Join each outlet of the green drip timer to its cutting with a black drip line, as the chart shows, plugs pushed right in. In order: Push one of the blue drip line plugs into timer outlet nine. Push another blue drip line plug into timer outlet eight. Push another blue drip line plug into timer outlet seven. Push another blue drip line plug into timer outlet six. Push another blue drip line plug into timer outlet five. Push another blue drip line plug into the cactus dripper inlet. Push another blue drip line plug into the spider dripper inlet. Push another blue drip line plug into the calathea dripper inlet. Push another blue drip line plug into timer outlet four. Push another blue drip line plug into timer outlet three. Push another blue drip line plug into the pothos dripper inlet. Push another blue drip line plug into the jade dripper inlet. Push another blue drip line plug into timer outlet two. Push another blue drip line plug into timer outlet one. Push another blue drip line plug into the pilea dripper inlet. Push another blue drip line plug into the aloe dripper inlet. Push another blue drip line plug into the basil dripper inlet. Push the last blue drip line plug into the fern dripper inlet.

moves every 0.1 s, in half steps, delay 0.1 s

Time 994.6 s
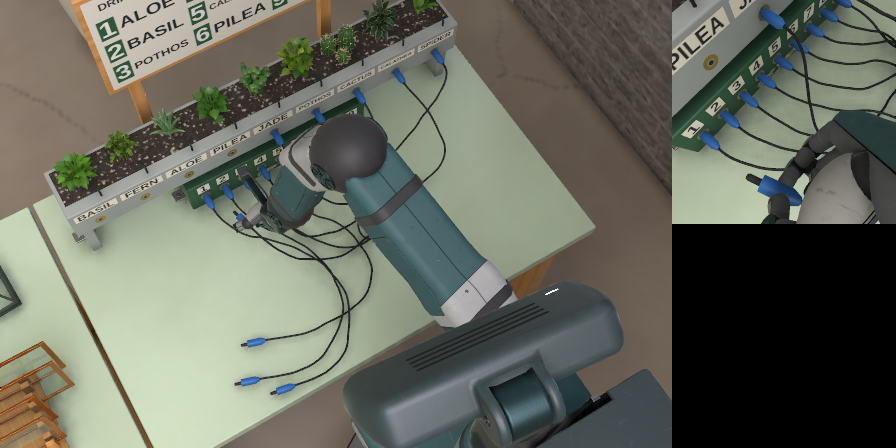C565 R455885429427568492553564555001t518534606i519556608m507545563e503750390

R509522593489534499500
R500522599493526501500
R484518590496516500500
R476512570
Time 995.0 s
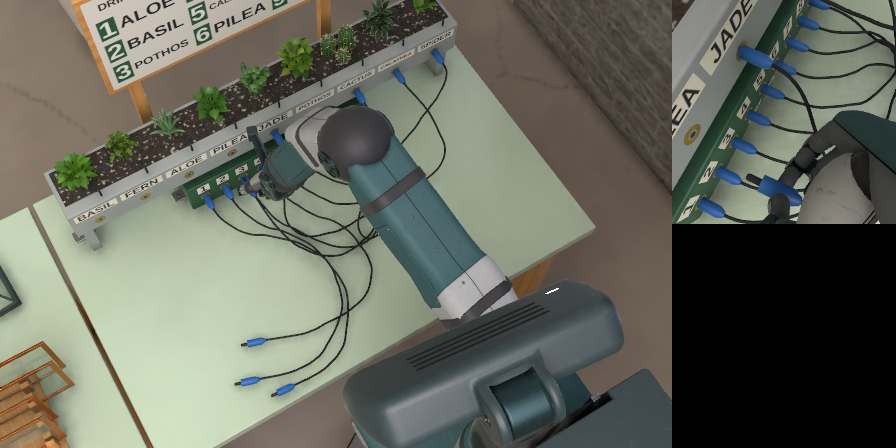C565 R456889448426568503564568537001t518534606i519556608m507545563e505757398

R479506545500502500500
R488500525
Rt502515491i503485490
Rt501511494i502488493m500501499
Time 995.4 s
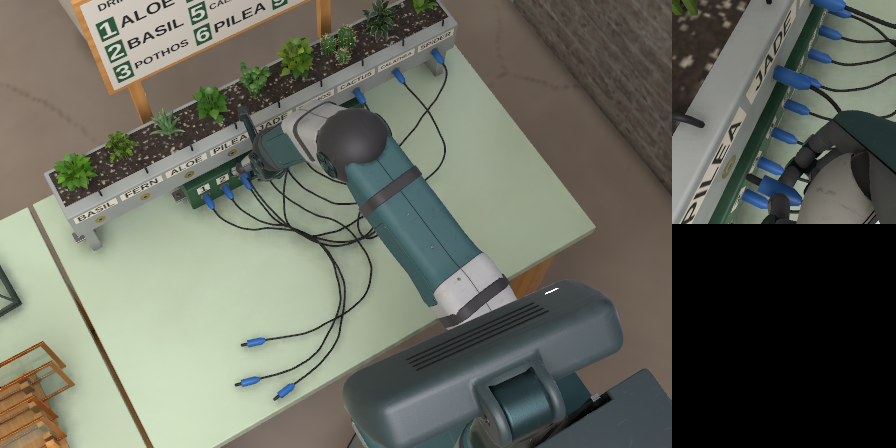C565 R452890457427568504565568536001t518534606i519556608m507545563e505764401

R500500500502500501500t501507497i501492496
hold
Ri498491495
Ri501492495
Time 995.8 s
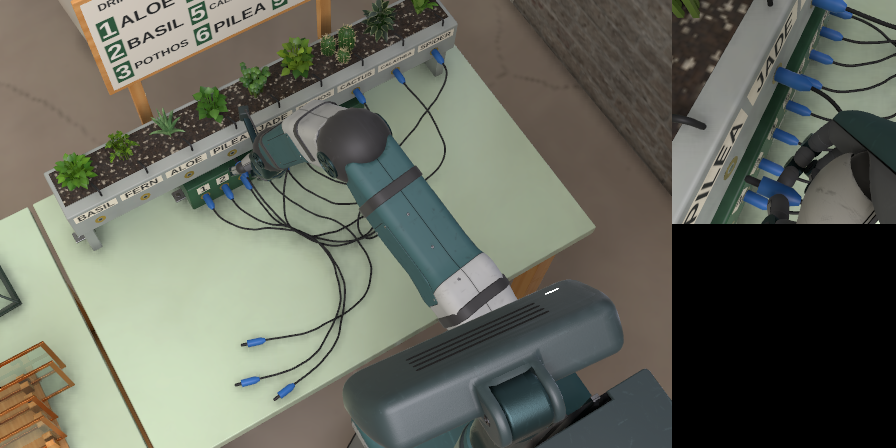C565 R452890457426568504564568536002t518534606i518557608m507546562e505764401

R498500504496504498500
R494500508489510495500
R492500512487510494500
R491500514
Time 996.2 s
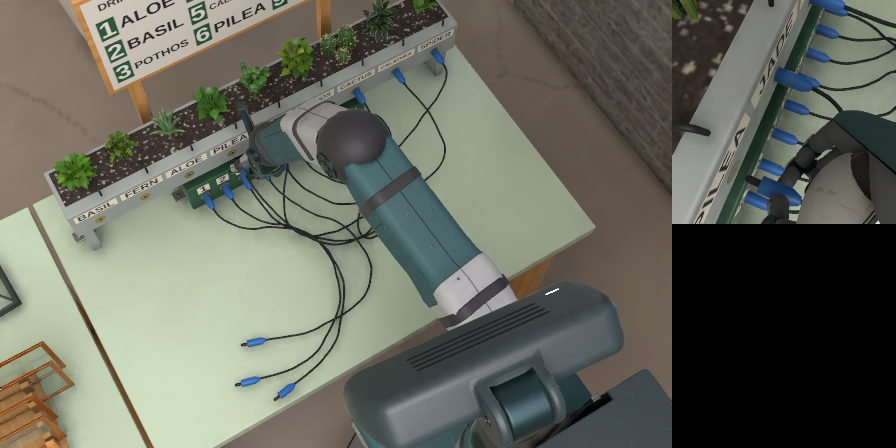C565 R451890458428570504568568529002t518534606i518557608m507546562e504766402

R491498514496500498500
R491498514
R495500511500500500500
R497500505
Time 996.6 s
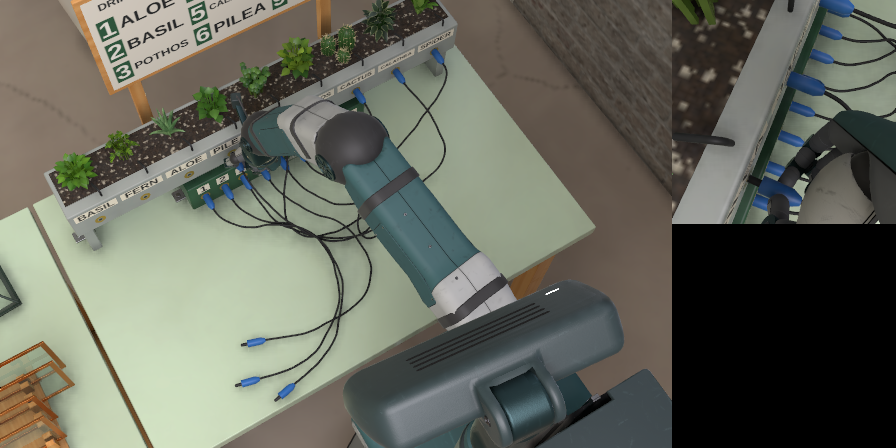C565 R450890461429571503568567528002t518534606i518557608m507546562e504768402

Rt502509495i502490494
R498500504t503511494i503488493
Rt503513493i503487492
R497500505t503516491i503485490
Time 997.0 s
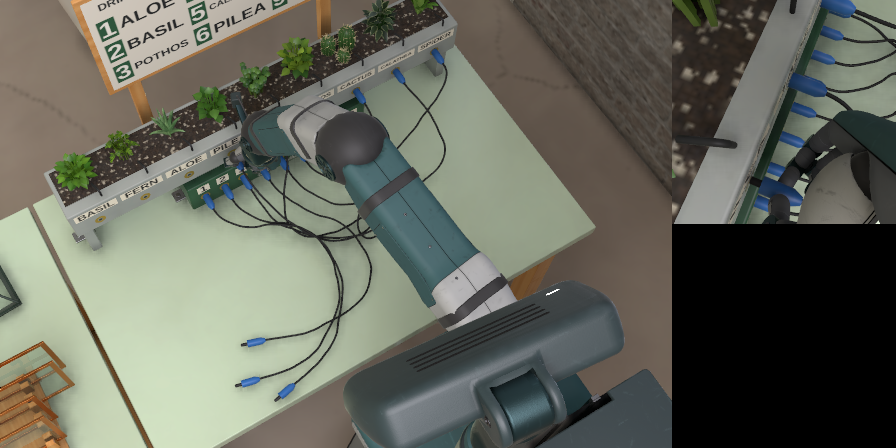C565 R450890461429570503568568528002t518534606i518557608m507546562e504768402

R493500510t503517490i504483489
R491500515
R491500518
R491498515
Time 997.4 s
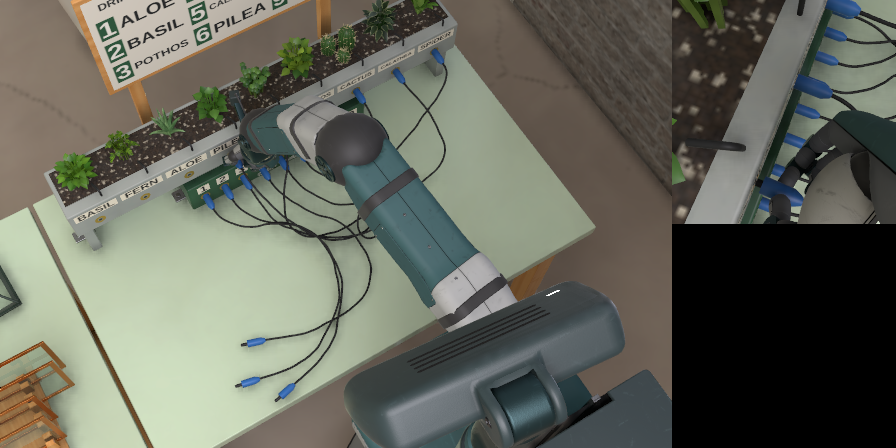C565 R449890462429570503568567528002t517534606i519557608m507546562e504769403

R486496516
R486496516
R490500517
R495500511
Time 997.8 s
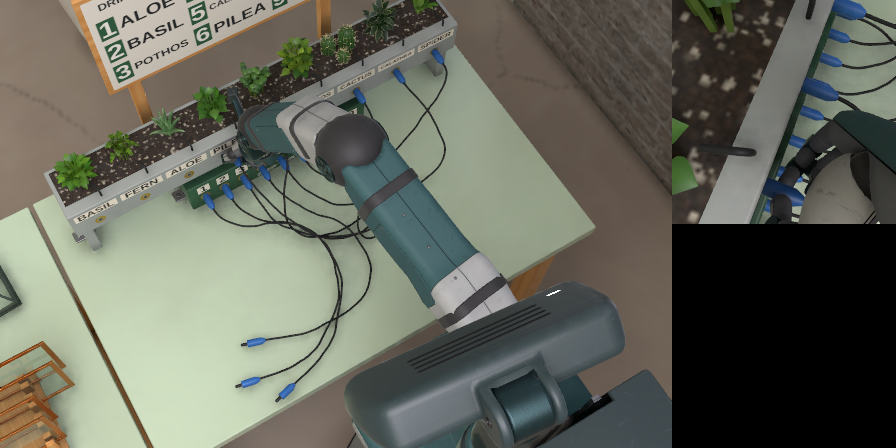C565 R448890464429571503569567528002t516535606i518557608m507546562e504770403

R497500505
R499498502
hold
hold
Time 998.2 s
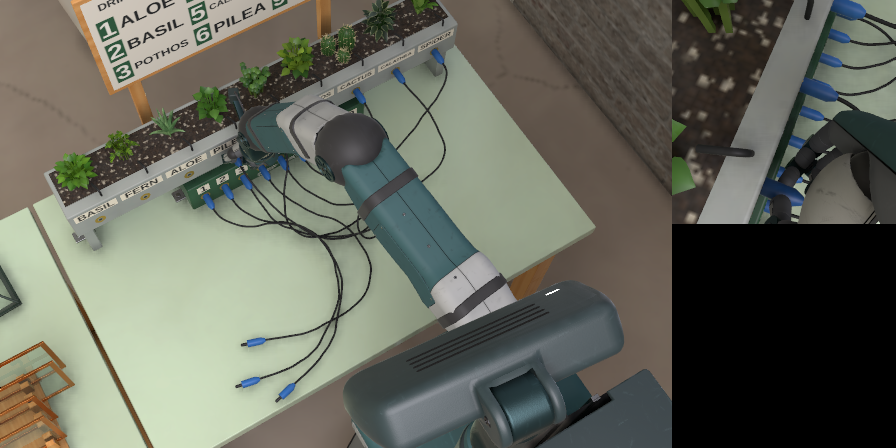C565 R448890463429570504568568528002t517534606i518557608m507546562e504770403

Rt504513493i503487492
R497498501t501505498i501495498
Rt500499500i500501500
R503496499t500496501i500503500
R517486488504494500500t500494501i500504499
R535476472509484500500t500492499i499510499m500499505
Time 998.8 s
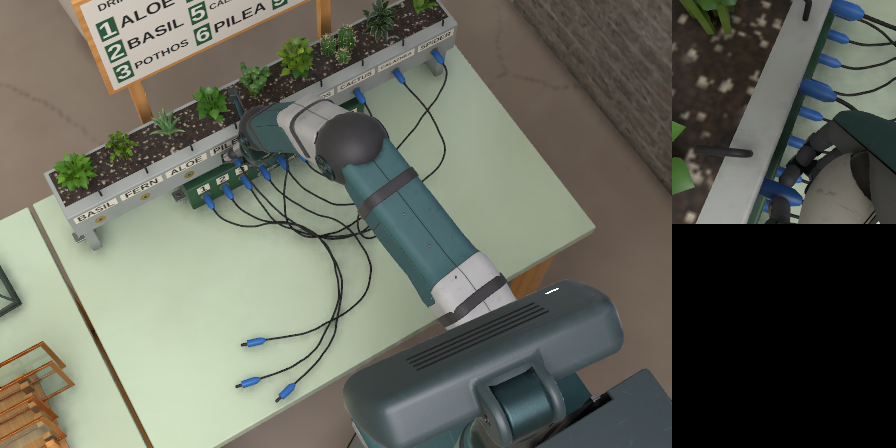C565 R450889462429570503568567530007t517531607i518560608m507546562e504767403

R551470440515470501500t501495500i499508499m500499506
R556472409521458499500t501498500i499505500m500498508
R550480389525448499500m499499507
R541490380526444497500
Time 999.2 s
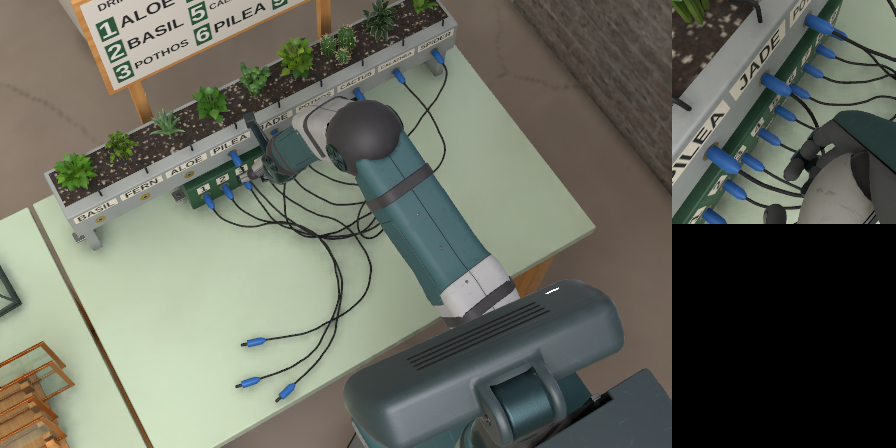C565 R459884448429570495558562552014t517526607i517568607m507544569e508756399

R534500377526444497500m500500504
R530508375527444495500m500500502
R528514374527444495500
R528520374529444496500
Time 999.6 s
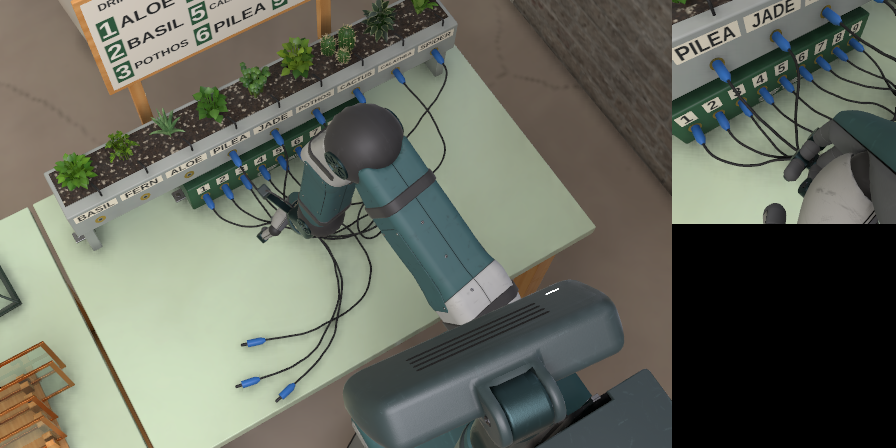C565 R467884422437575481532547582014t518526607i517568608m506543574e507747392

R526526375528446498500
R526532375528446498500
R526540375528444498500
R527546378528444498500
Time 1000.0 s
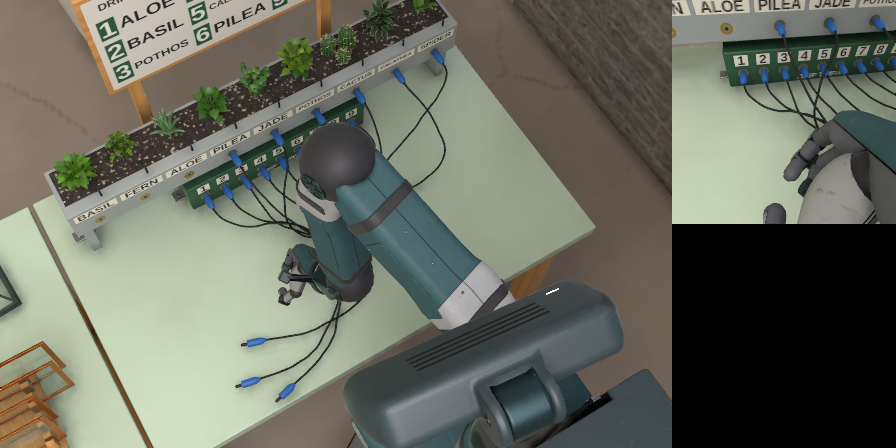C565 R475891393450583474491525596014t518526607i517568608m506543574e496755388

R523550385528444498500
R519552398525448499500
R514554414522454499500
R508556431519462502500
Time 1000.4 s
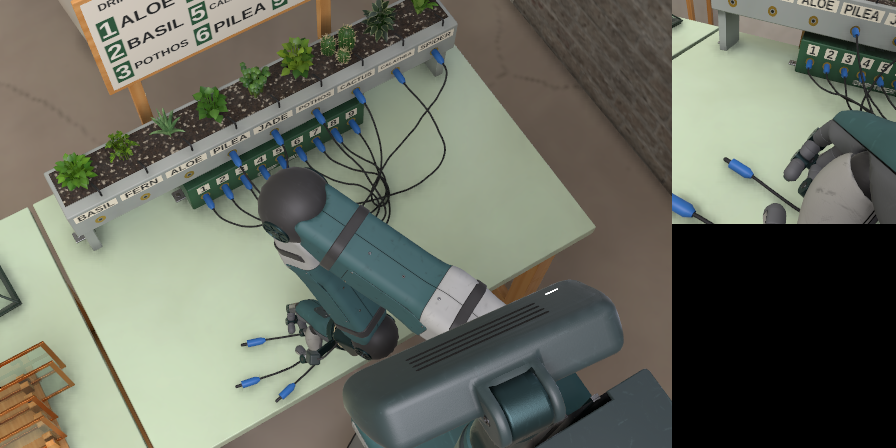C565 R480902372462589474456507589014t518526607i517568608m506543574e483775381

R503556451516470503500
R500554467514476502500
R500534482509486500500
hold
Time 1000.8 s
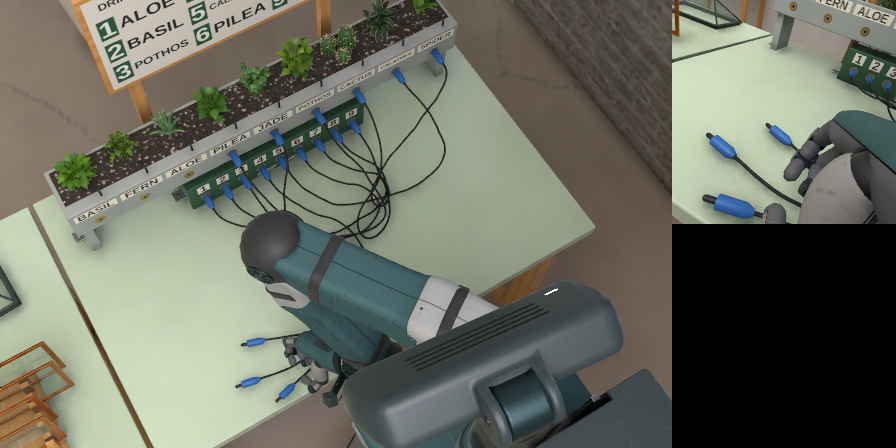C565 R480912365465591477441498581014t518526607i517568608m506543574e478789376

hold
R500500500
R496504498500500500500
R482516483499494502500
R470530470499488502500
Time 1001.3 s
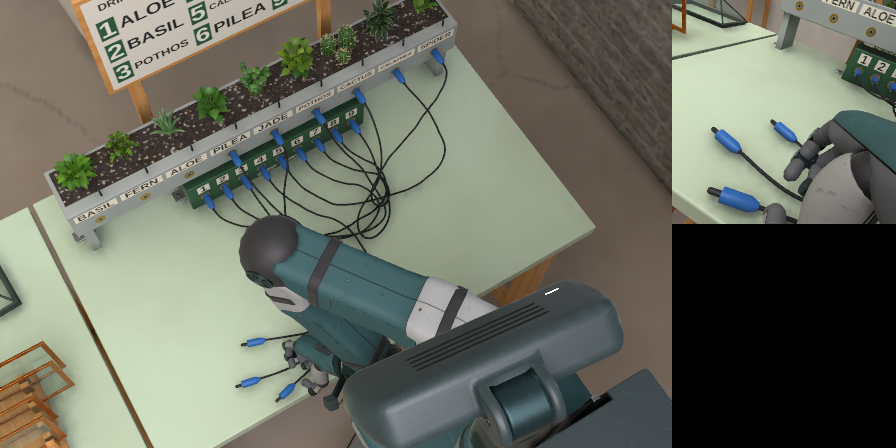C565 R480914365465591476440498580014t518526607i517568608m506543574e477792373

R473536472500488500500
R487534485
R495520496
hold
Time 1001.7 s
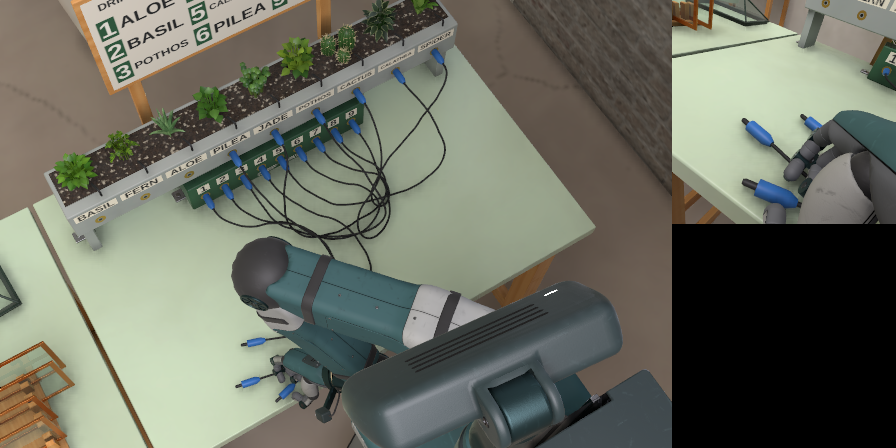C565 R475920360467591474435498576014t518526607i517568608m506543574e475796369

R498504499500500500500
hold
Rt500503501i501496500
Rt500504501i501495500
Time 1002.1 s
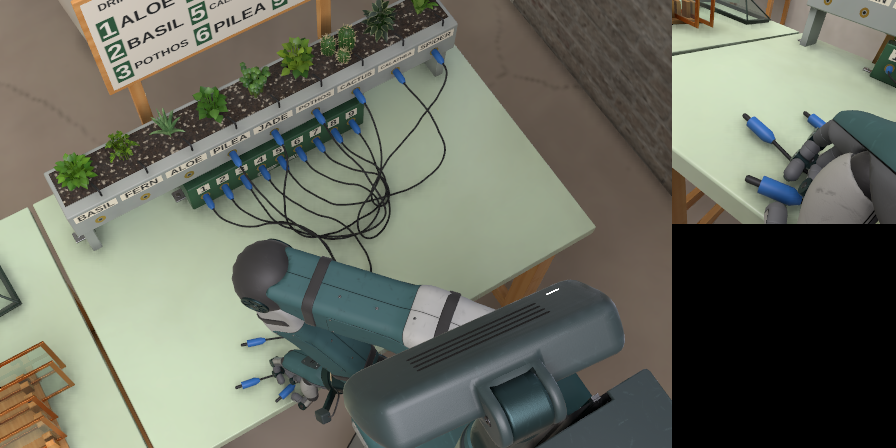C565 R475920360467591473435498576013t518527606i517568608m506543574e475797368

hold
Ri500495500
Rt499502500i500495500
Rt499502500i500495500
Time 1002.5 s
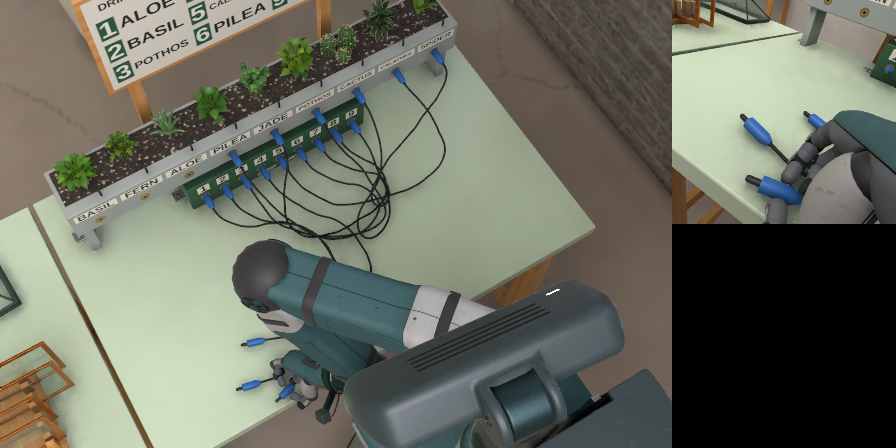C565 R475920360467591473435498576008t518530606i518563608m506543574e475797368

Rt499498500i501495500
R502502501i500495500
Ri500495500
Ri500495500
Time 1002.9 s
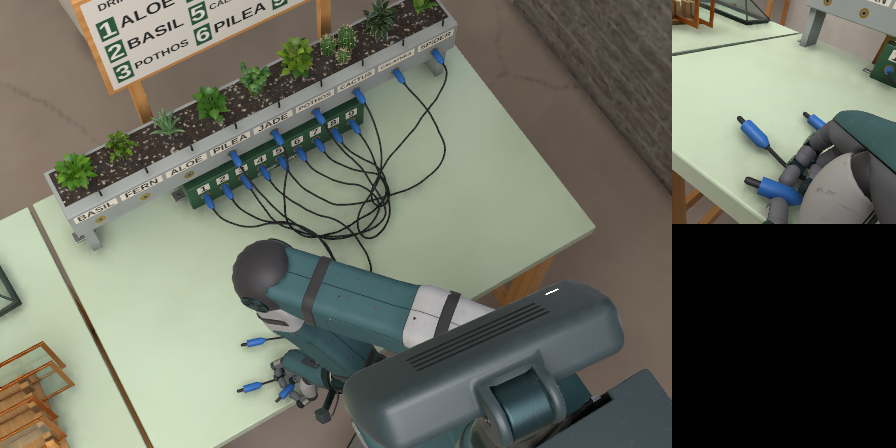C565 R475920360467590474435498576006t518530606i518558608m506543574e475797369

Ri501495500
Rt500501500i501498499
Rt501509497i502492494m500500498
Rt501516494i503486490m500500497
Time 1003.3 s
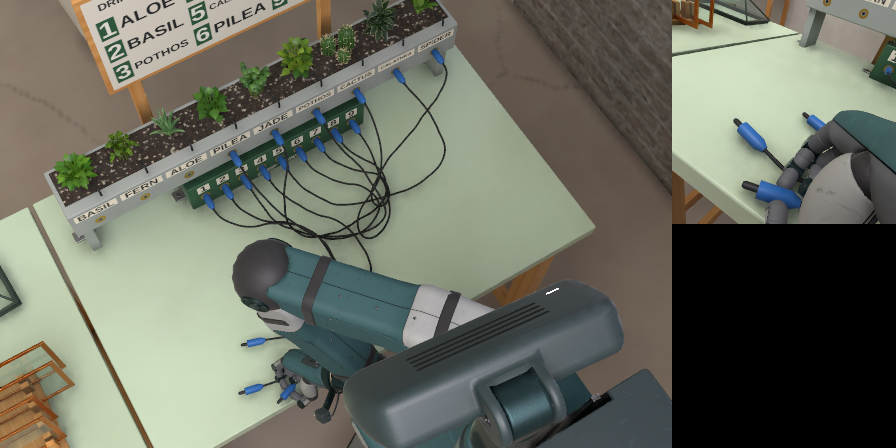C565 R475920360466590474435498576005t518529606i519555609m506543574e475797369

Rt501518491i503483488m500500497
R499482502497504501500t501518491i503483489m500500497
R498458504494508499500m500500497
R496434509485518499500t501515492i503484490m500500497
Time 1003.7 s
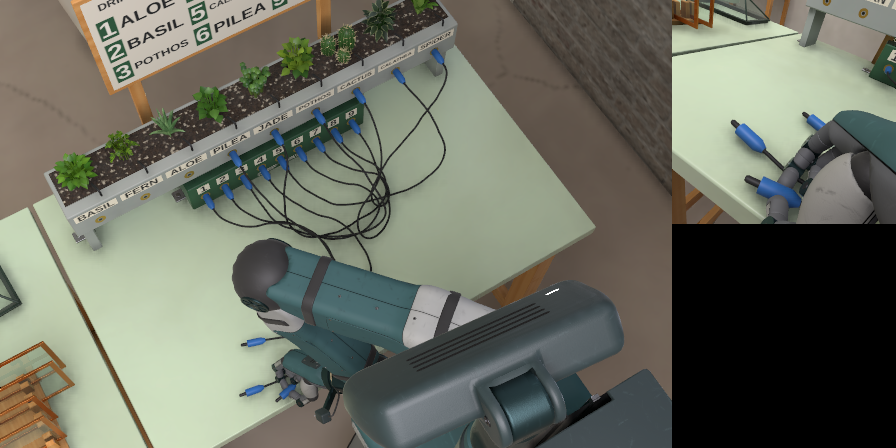C565 R475919360466590473435498576001t518533606i519555608m506543571e475796369

R495420515477528498500t500510494i502487493m500500497
R492414523469538496500t500507496i501490495m500500497
R490418526464544496500t501509495i502488494m500500497
R488428530464548496500t501511493i503486492m500500497
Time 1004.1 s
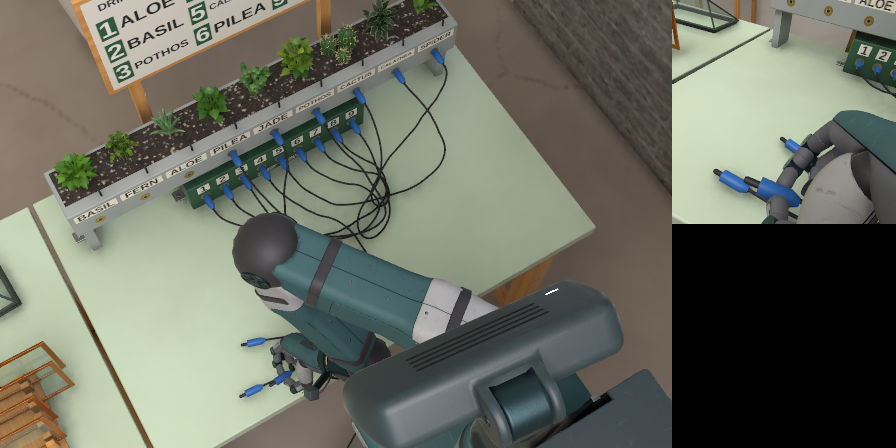C565 R473901363460585465455515588001t518533607i518555609m506543566e480769371

R486438535466548497500t501513492i503485490
R482448542467550495500t501515491i504483489m500501498
R479458550469552496500t501517489i504482487
R474468559470552497500i504481487m500501499
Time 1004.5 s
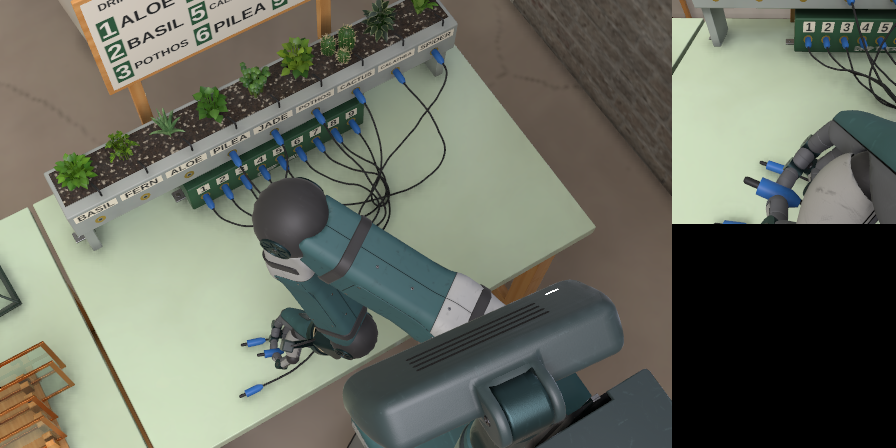C565 R470890370450577461484536592001t518533607i519555609m506544564e487754372

R471476566472552498500
R465486574473554496500
R461494583473554496500
R456500592475554497500
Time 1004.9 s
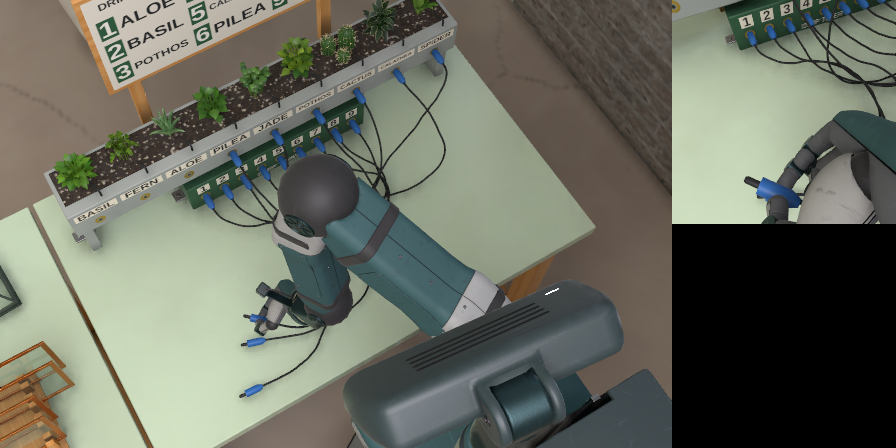C565 R463884383437570467519555581002t518533607i519555609m506545563e494745374

R454504602478554496500
R451506609479550497500
R449508613484546497500
R449512613487538498500
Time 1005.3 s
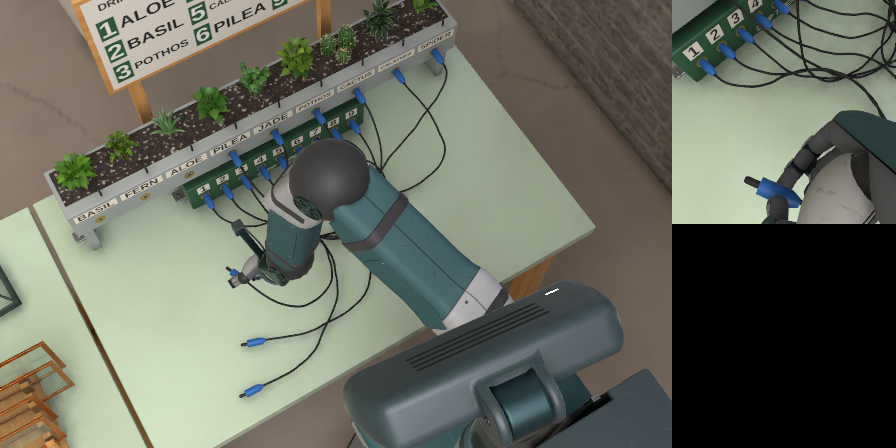C565 R451885406428567484550567555002t518533607i519555609m506545563e497748382

R449514613492530498500
R448516615494524499500
R448518610496520500500
R454516593497514501500
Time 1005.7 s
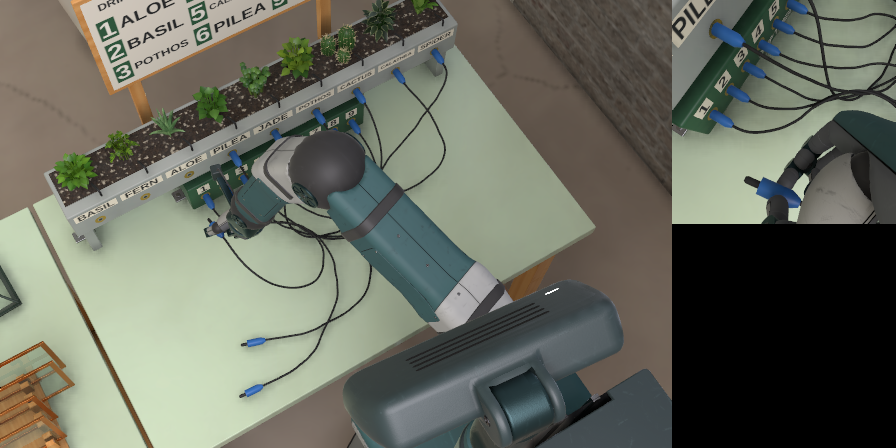C565 R440888431426567495561570538002t518533607i519555609m506545563e496759390

R462510575500508500500
R474504550
R487502527
R495500511t501516490i504482487
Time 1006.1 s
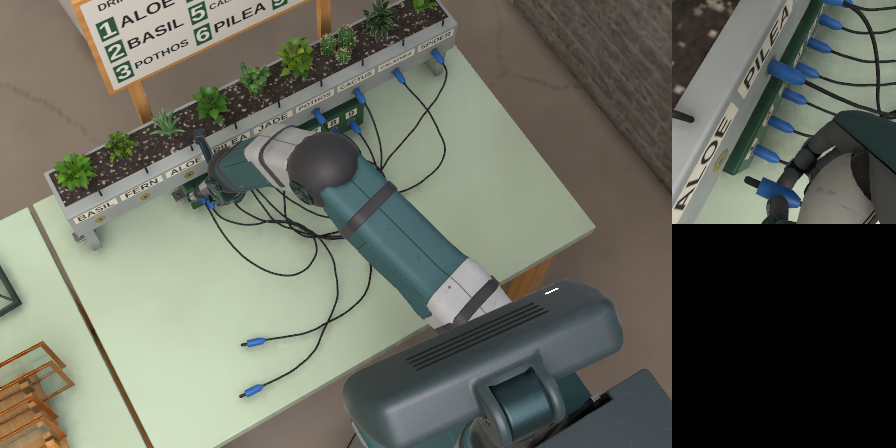C565 R433890444426567498563570534002t518533607i519555609m506545563e495767394

Rt501512493i503485491m500501499
Rt500508495i502489493
R500500500500502500500t500507496i502489494
hold
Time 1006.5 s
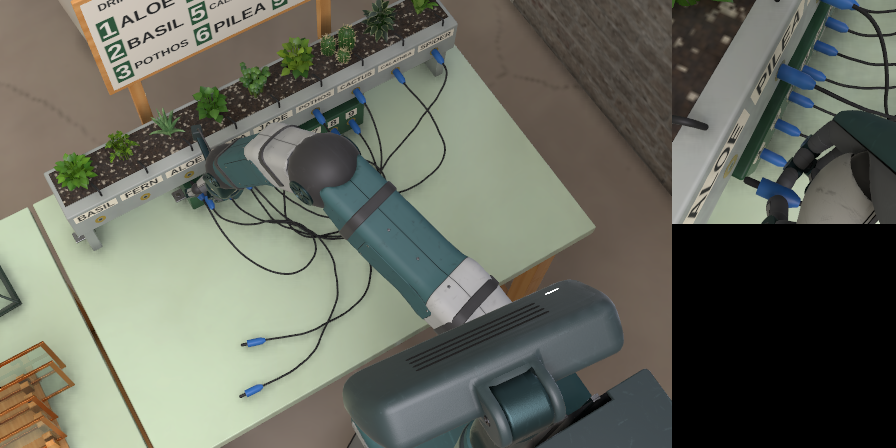C565 R432890445426567499563570534002t518533607i520555609m506545562e495768394

Rt501508495i497490494
hold
hold
R499500502494506495500
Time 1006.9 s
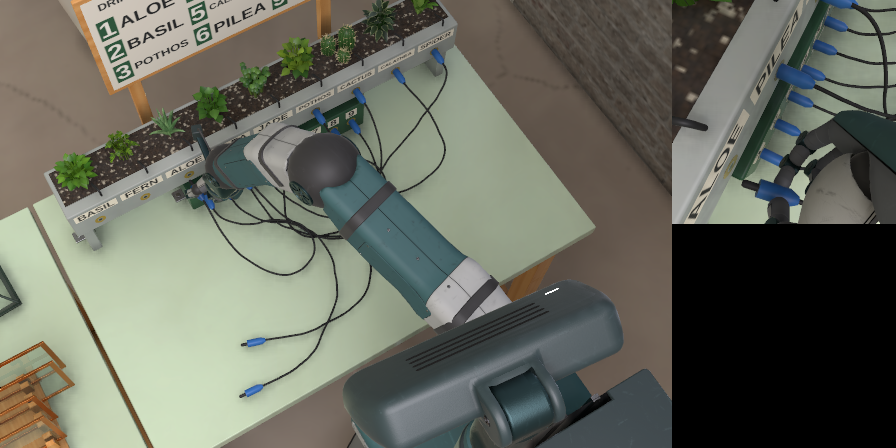C565 R432890445426567499563570534003t517533608i519555609m506546562e495768394

R499500502485514489500
R499500502481518484500
R496500503481518484500
R496500503482516483500
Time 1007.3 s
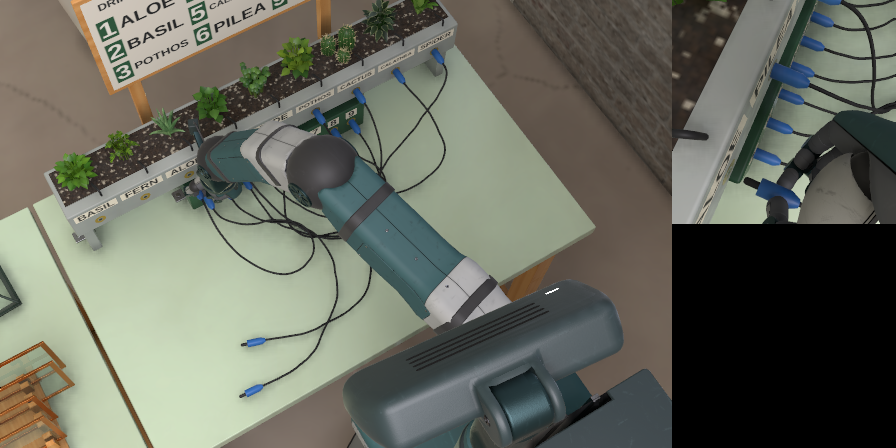C565 R432890446431573499571567520003t518533607i519555609m506546562e494772395

R496500503484516483500
R497502501484518483500
R497500501485516484500
R497500501492510489500
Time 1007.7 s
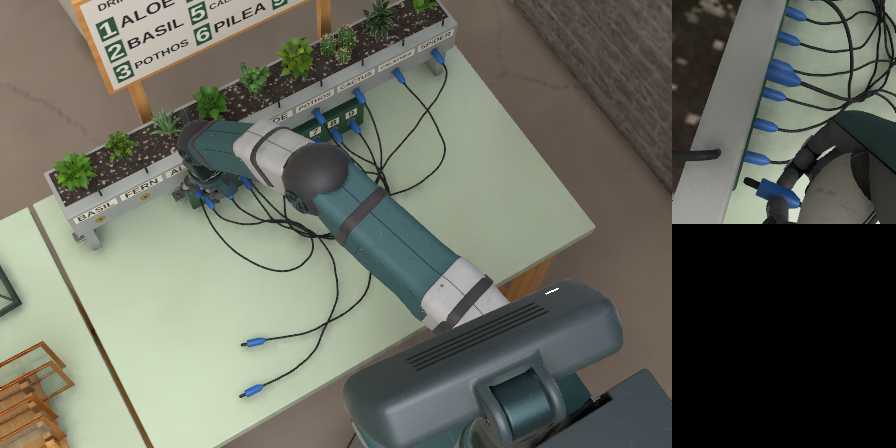C565 R432891446440580497580560502003t518533607i519555609m506546562e492779395

hold
R500500500
hold
hold
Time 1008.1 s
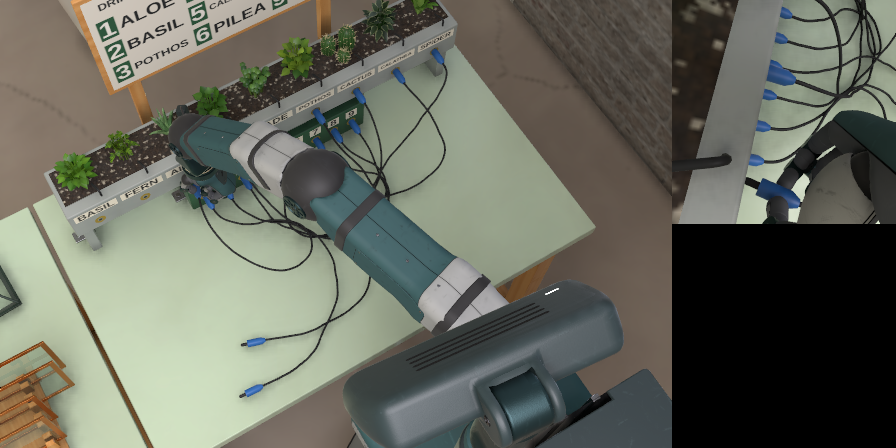C565 R432891446443582497582557498003t518533607i519555609m506546562e492781395

R502500501506492507500
R503498504510484511500
R503496504513480515500
R503498504515480516500
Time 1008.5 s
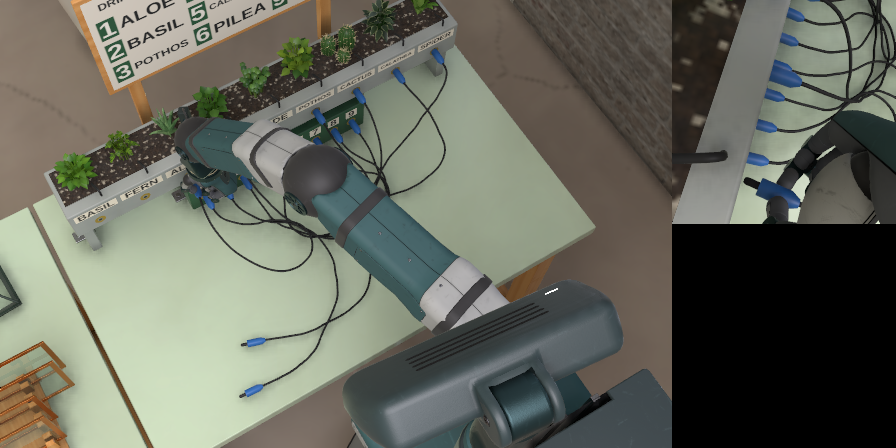C565 R432891446439579496579561507003t518533607i519555609m506546562e493778395

R503498504516480514500
R502498505514482513500
R498498508509490509500
R496500509
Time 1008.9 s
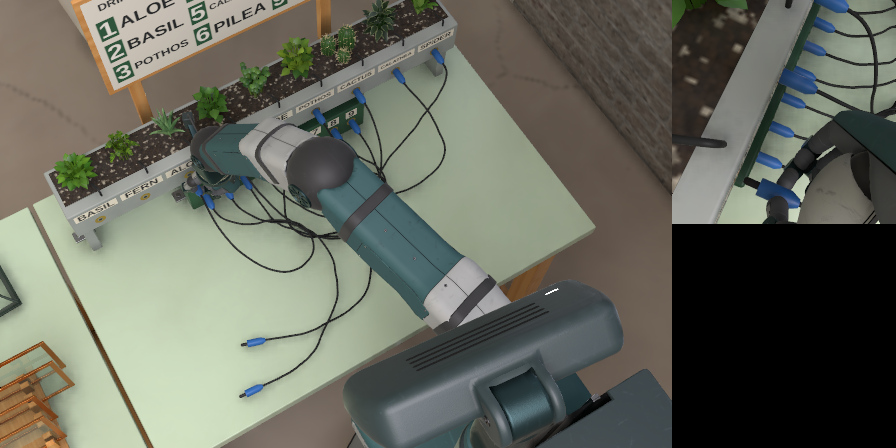C565 R432890447432573496570567524003t518533607i519555609m506546562e494772395

R491500514
R491500514500500500500
hold
R499498506t502510494i502488493m500499501
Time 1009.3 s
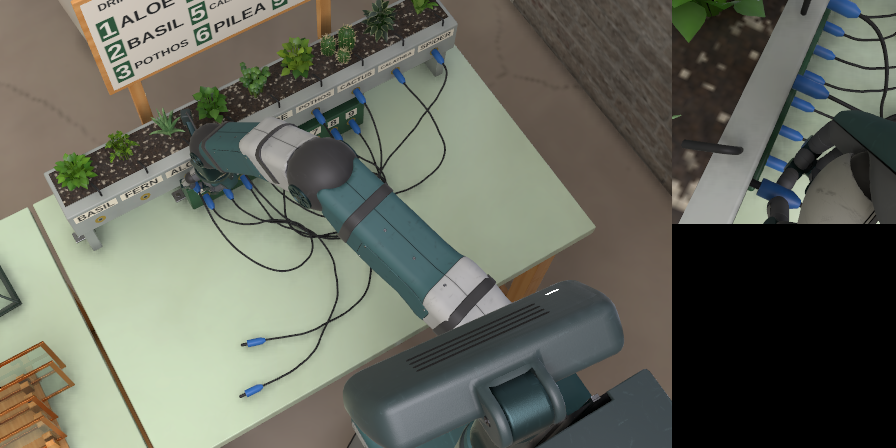C565 R430890449432573496570567525002t517533607i519555609m506546562e494774396

Rt503511493i503486492
Rt503513492i502485490
Rt503515490i502483488
R496500505t504518489i504481487
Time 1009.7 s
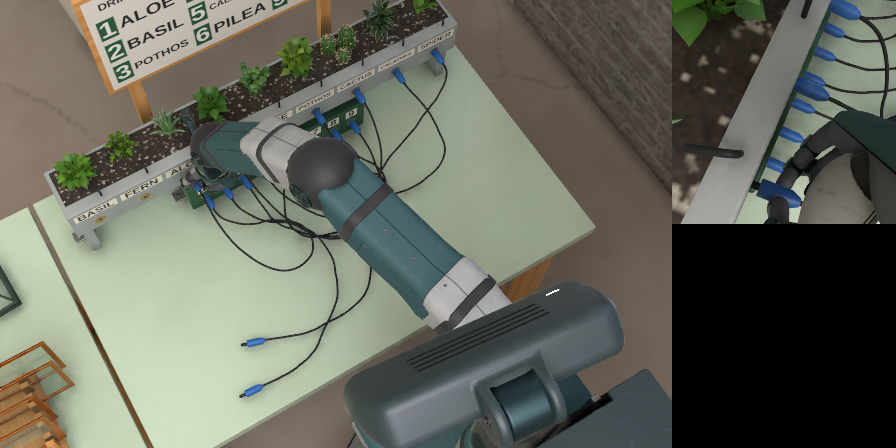C565 R431890450432573496570567525002t517533607i519555609m506545563e495774396

R493500510
R491500514
R491500515
R490500517
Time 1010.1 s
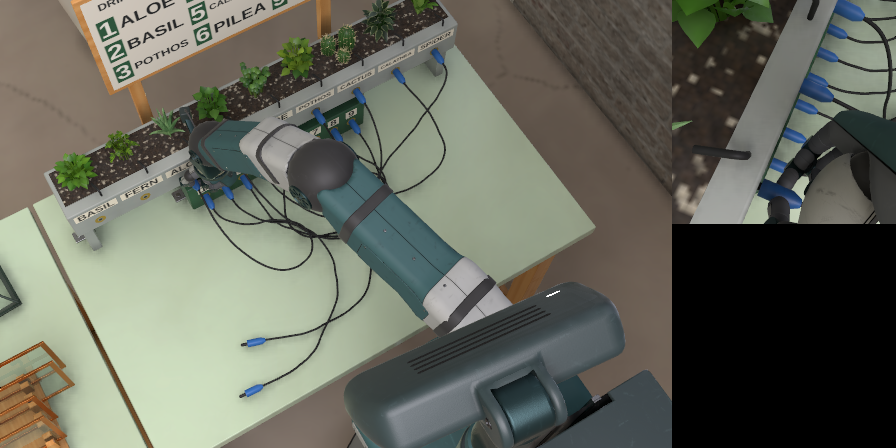C565 R430890451432573496570567525002t516533607i519555609m506545563e494775396

R485498517
R483496516
R489498515t503517489
R493498514
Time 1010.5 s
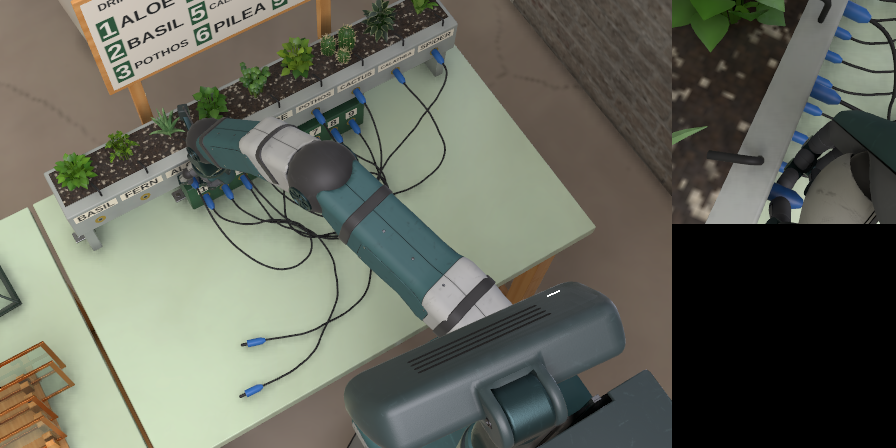C565 R429890452432573496570567525001t515534607i518555609m506545563e494777397

R496498509
R499498502
hold
hold
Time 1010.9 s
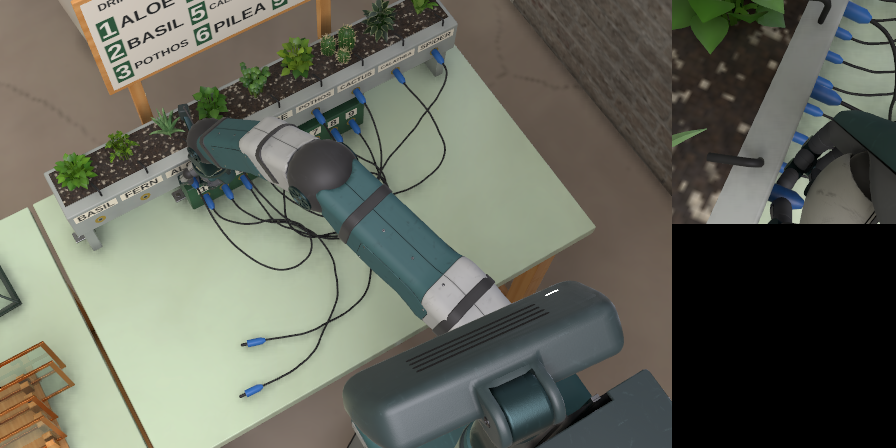C565 R429890452431573496570567525001t515534607i518555609m506545563e494776397

Rt504516492i504483488
Rt502507496i502491495
R499498502t500499500i500501500
R503496499t500497500i500502500
R515488492504494502500t500495500i499504500
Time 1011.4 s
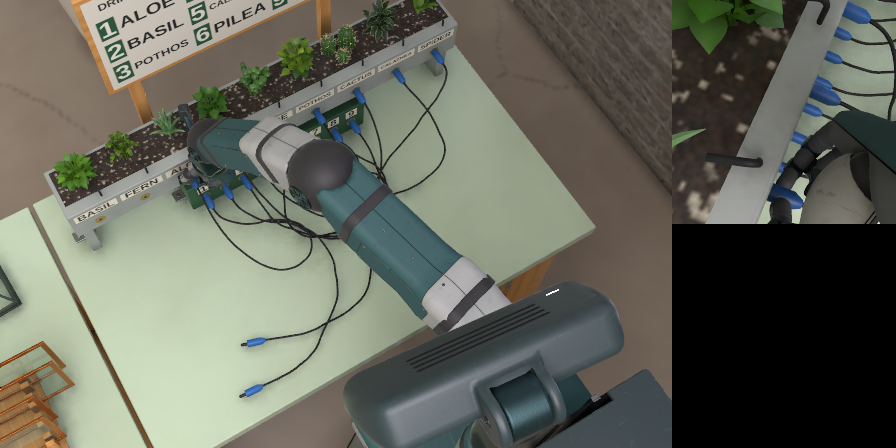C565 R429890452431573496570567525003t515533607i519557610m506545563e495776397

R530478479507486503500t500492498i498512498m500499504
R548470454514474507500t501493499m500500506
R558470428521462508500t502498500i499507499m500500506
R558480406525452507500m500500506
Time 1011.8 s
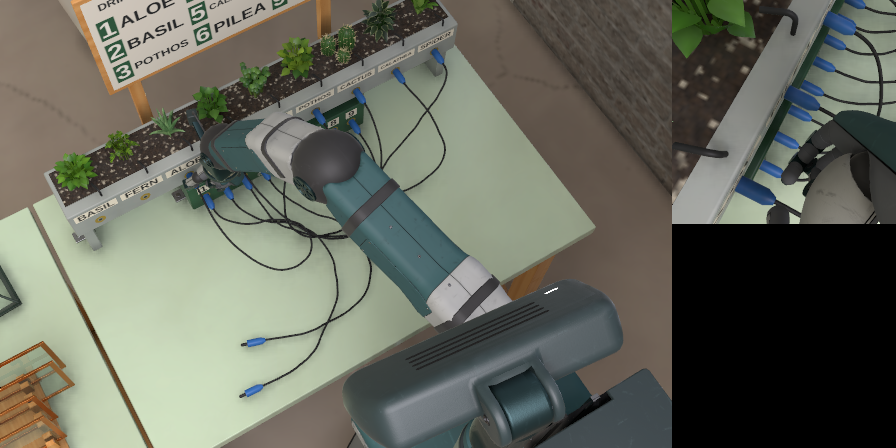C565 R435886447430571493565567536015t515525606i517566608m506544566e497765395

R550490393527448508500i500499500m500499505
R544500388530448507500m500499504
R540508386531448506500
R539516386531448506500
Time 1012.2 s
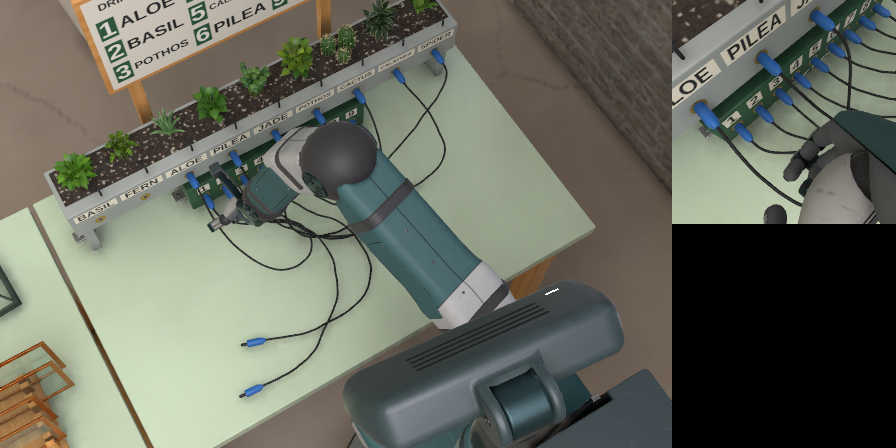C565 R446883426430570482542559569014t517526607i517567608m506543573e500751388

R538522387531448506500
R537530389531450506500
R537536389531450506500
R536542391531452506500
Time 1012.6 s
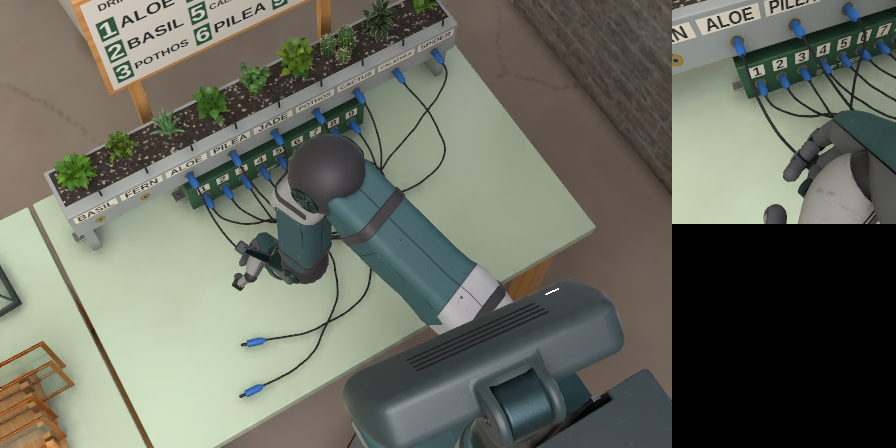C565 R455888402437573473509541591014t517526607i517567608m506543574e495752383

R535548393531454506500
R533554398531454506500
R528558407530456507500
R520560421525462507500
